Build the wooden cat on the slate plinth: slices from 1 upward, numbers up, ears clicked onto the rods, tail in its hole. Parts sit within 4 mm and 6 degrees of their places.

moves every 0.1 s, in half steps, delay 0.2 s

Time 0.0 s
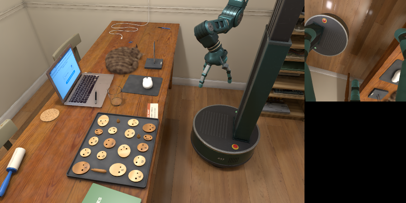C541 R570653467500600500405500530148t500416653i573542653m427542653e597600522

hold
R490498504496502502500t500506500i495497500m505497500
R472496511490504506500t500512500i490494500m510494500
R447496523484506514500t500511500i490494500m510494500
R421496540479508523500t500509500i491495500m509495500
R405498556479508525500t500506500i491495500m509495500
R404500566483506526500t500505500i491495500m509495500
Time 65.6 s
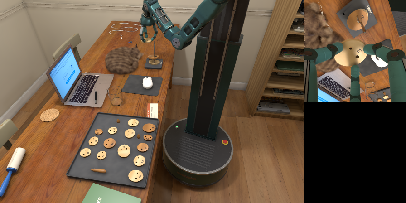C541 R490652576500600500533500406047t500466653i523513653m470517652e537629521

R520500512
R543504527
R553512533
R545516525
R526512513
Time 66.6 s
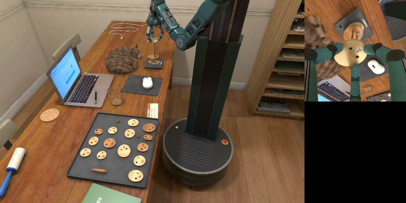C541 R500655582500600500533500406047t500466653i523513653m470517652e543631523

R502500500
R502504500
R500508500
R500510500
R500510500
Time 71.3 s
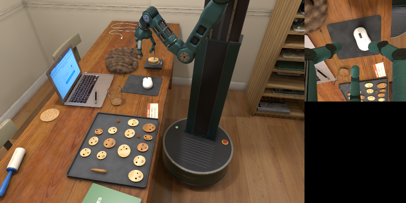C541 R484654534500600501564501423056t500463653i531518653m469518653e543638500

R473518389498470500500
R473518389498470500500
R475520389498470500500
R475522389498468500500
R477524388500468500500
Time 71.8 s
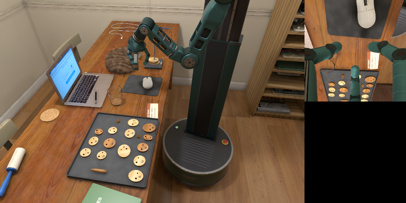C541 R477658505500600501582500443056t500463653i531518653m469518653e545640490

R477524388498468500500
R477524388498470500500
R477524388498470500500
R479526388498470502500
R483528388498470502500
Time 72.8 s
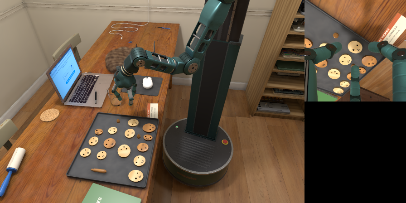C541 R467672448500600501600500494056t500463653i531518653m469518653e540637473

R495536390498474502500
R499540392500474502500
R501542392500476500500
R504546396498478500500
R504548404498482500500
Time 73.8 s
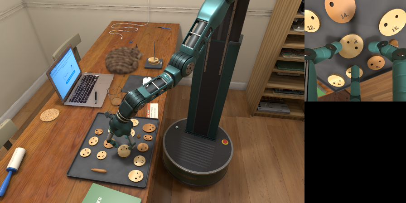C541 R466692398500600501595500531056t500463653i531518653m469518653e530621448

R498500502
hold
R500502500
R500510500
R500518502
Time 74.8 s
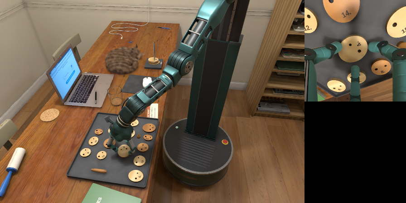C541 R466698398500600500595500531056t500463653i531518653m469518653e528618446

hold
hold
R500502500t500501500i497498500m503498500
Ri495497500m505497500
Rm501499500
Rt500503499i497498499m504498499
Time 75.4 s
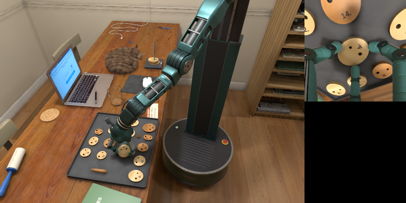C541 R465700398500600500595500531056t500463653i531518653m469518653e527617445

Rt500507498i493496497m508496497
Ri493496497
Rt500506498i492496497m508495497
Rt500505499i492496497m508495497
Rt500506499i491495497m509495497
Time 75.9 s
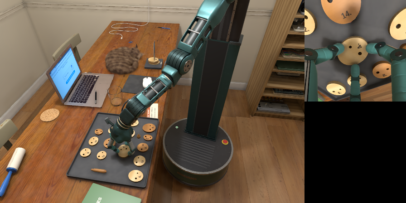C541 R465699397500600500595500531047t500468652i527516652m472516652e527617445

Ri490494497m511494497
Rt500507498m511494496
hold
R502498502
R502490502
R498472502
R498450506
R499426524500504500500
R499410546500508500500
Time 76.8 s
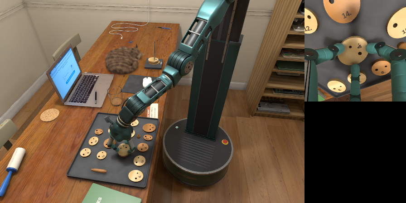C541 R465696398500600500595500531046t500468652i527516652m472516652e528619446

R498412572500514500500
R496424590502522498500
R498436602502528498500
R498444606502532498500
R503454610502534498500
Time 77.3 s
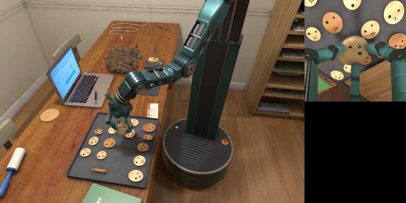C541 R465675414500600500598501520046t500468652i527516652m472516652e533628457

R505458612502534498500
R507462614502536500500
R509466616502536500500
R511470616502538498500
R513472616500538498500
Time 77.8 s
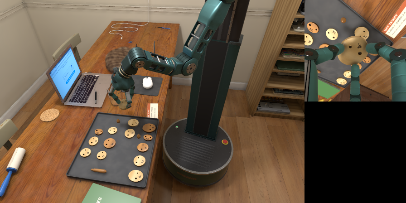C541 R466664442499600500599501490046t500468652i527516652m472516652e536634468

R515474618502538500500
R517478618502538500500
R519478618502540500500
R521480618502540498500
R521482618502540498500
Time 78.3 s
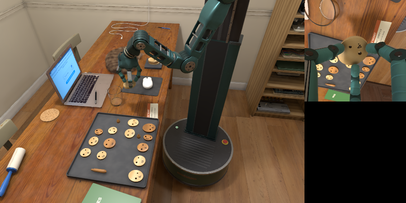C541 R471657471499600499591500458046t500468652i527516652m472516652e539637478

R521484618502538500500
R523488618502538500500
R525490615502538498500
R525490615500540498500
R525490617502540500500
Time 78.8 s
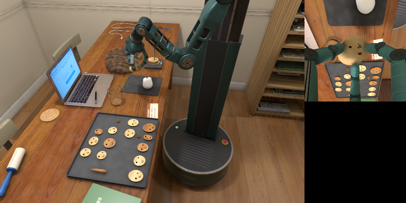C541 R477653501500600500572500430046t500468652i527516652m472516652e540638487

R525492617502538500500
R525494615502536500500
R527496615502536500500
R529498617502536500500
R529500615502534500500
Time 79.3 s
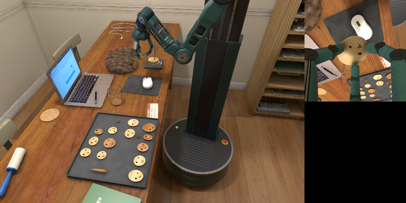C541 R483651530500600499544500410046t500468652i527516652m472516652e539637498

R529502615502532500500
R531504615502532500500
R533504613502530500500
R535506611502528500500
R534510605502524500500
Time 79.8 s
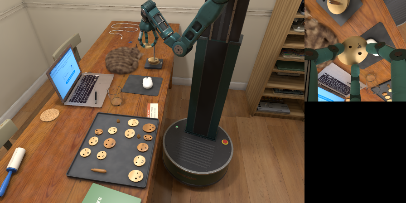C541 R491652560500600500516500401046t500468652i527516652m472516652e538634511

R530512585502516500500
R521510560
R511506530
hold
hold
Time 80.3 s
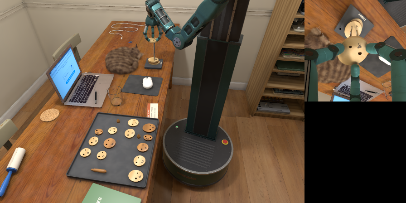C541 R499654582500600500501500400046t500468652i527516652m472516652e538630522

hold
hold
R500504500
R500508498500502500500
R500512498
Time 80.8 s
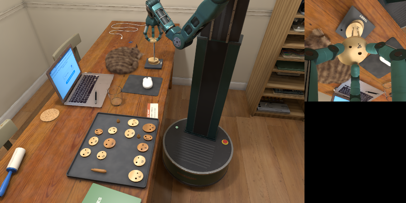C541 R499654582500600501502501400046t500468652i527516652m472516652e539629523

R500510498
R500510500
R500510500
R500512500
R500512500
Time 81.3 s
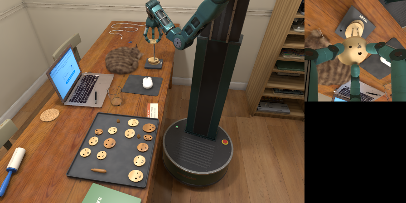C541 R499657582500600500501500400046t500468652i527516652m472516652e539630522

hold
hold
hold
R500518500
R500538500
R500560500
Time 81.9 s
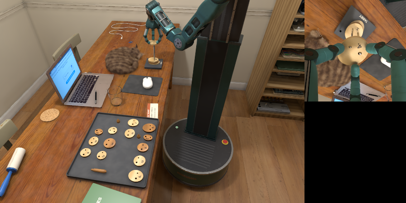C541 R499659582500600500501500400046t500468652i527516652m472516652e540631521

R500572502
R500580500
R500576500
R500564500
R500548502t500507498i490494496
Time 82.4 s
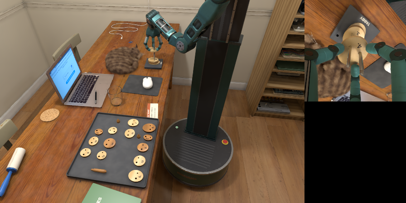C541 R499674582500600500501500400046t500468652i527516652m473516652e543633518

R500526500t500504499i494496498m507496498
R500508500t500499500i500500499m500500499
Rt500495500i505503500m496503500
Rt500494500i506503500m495503500
Rm495503501
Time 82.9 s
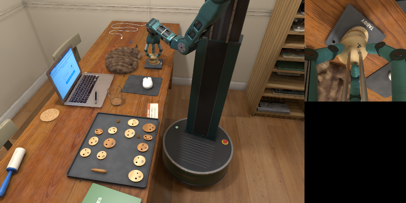C541 R499684582500600500501500400047t500468652i527516652m473516652e544634517

Rt500498501
hold
hold
R500476500t500501500
R500448500
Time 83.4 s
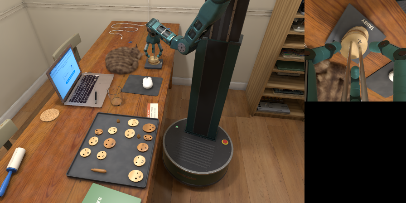C541 R498684582500600501501501400059t500462653i532519652m467519652e544634517

R500416502
R500396498t500502500i498499500m502499500
R494384492t500504499i496498499m504498499
R486392480498498498500t500502500i499499500m502499500
R467424451498492498500t500503499i497498499m503498499
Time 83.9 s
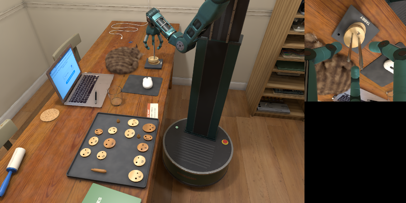C541 R498666581499600501501501400057t500464653i532518652m468518652e542633519

R450458419498486500500t500499500i500500501m500500501
R444486397498482500500
R445496391500478498500
R449504389500476498500
R453508389498476500500
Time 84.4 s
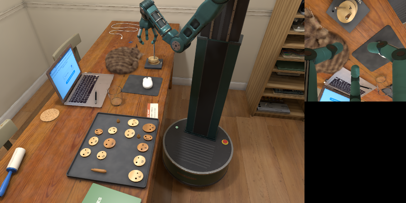C541 R488652564500600500511500401053t500465652i530517652m470517653e535631516

R459512387498476500500
R465512387498474500500
R471514385498474500500
R475516383498474500500
R481518382500472500500
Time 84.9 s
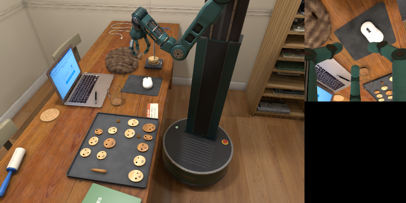C541 R477654536500600500533500405053t500465652i530517653m470517653e534634502

R485520382498472502500
R491522382498472502500
R495524384498472500500
R503526384500472500500
R507528384498472500500
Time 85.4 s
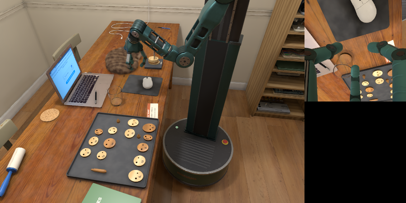C541 R473660505500600501555501416053t500465652i530517653m470517653e538637490

R513530384498472500500
R515532386498474500500
R523534387498474500500
R527536389498474500500
R531540391498474500500
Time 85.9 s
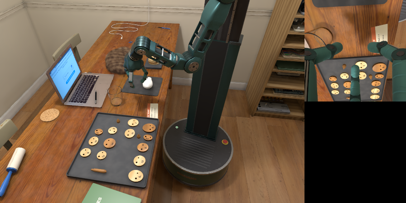C541 R476667476500600501573501432053t500465652i530517653m470517653e544639481

R536544395498476500500
R540550397498476500500
R542554403500478500500
R544562409500480500500
R542564417498482500500
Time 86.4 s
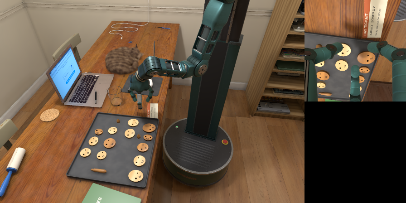C541 R484678449500600501586501450053t500465652i530517653m470517653e551641475

R535558439498488498500
R523544461498494500500
R510526482498498500500
R504510494
hold
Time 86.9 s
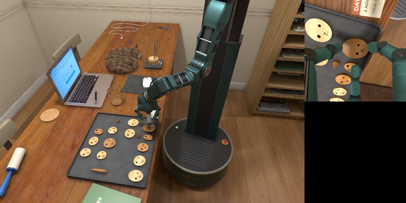C541 R493692433500600501591501459053t500465652i530517653m470517653e555641472

hold
hold
R500508498
R500520496
R500526496
R500526498
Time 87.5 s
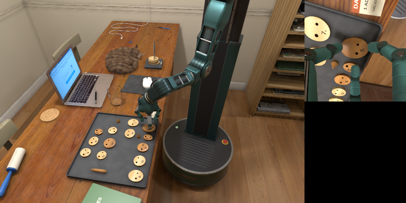C541 R493693432500600500591500459053t500465652i530517653m470517653e555641471

R500522498
R500516500
R500508500
hold
R500502500
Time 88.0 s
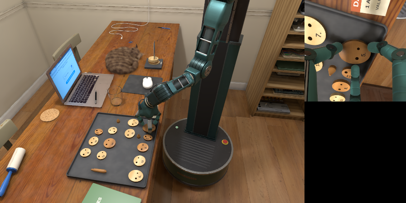C541 R493699431500600500591500460053t500465652i530517653m470517653e555641471

Rt500504501i495497500m505497500
hold
Rt500505500i498499500m501499500
Rt500507499i500500499m500500499
Rt500507499
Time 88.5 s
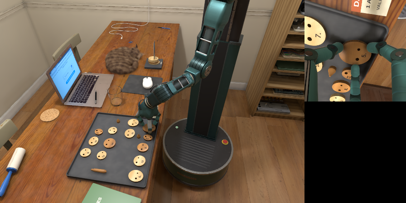C541 R493699431500600500591500459050t500466653i528516653m471517653e555641471

hold
Rt500501500i499499500m502499500
Rt500503499i494497499m506496499
Rt500506497i490494497m511494496
Rt500508497i488493496m513493496
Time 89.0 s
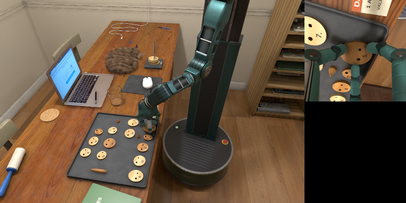C541 R493699431500600500591500459045t500473652i528516652m472516653e555641471

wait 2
R500498500
R502490500
R500472500
R500450502
R496422508
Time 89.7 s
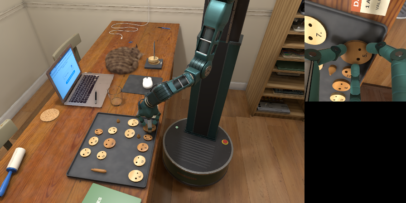C541 R493698431500600500591500459044t500473652i528516652m473516653e555641471

R492400516500502500500
R487392530500504500500
R483396542
R477404557500504498500
R472412569500506498500
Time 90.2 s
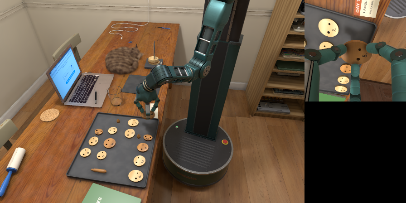C541 R491676436500600500591500458044t500473652i528516652m473516653e554640471

R466424581502506500500
R462434589502506500500
R460448595
R458456599502504500500
R458466603502506500500
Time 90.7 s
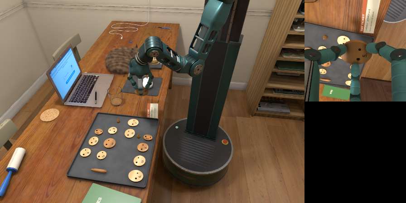C541 R483656455500600499589500454044t500473652i528516652m473516653e546638472

R456474605500506500500
R456484607500504500500
R456492607502504500500
R456500605502506502500
R458508601
